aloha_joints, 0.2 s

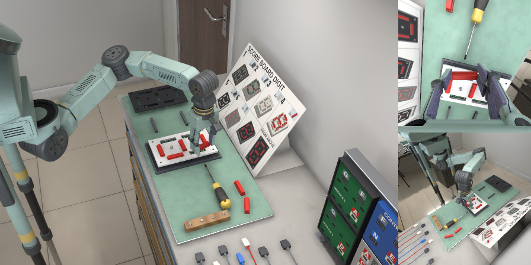R joints -40 104 78 99 75 99 14, 712 -100 108, 1 0 -100, -97 -24 -1, 53. Torso joints 618. Base. Camera 333 -1082 1115, 26 69 -67, 94 -34 0
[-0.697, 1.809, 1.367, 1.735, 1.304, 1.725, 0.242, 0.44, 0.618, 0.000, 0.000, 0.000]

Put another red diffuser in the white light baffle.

[-0.767, 1.766, 1.357, 1.794, 1.334, 1.728, 0.485, 0.40, 0.618, 0.000, 0.000, 0.000]
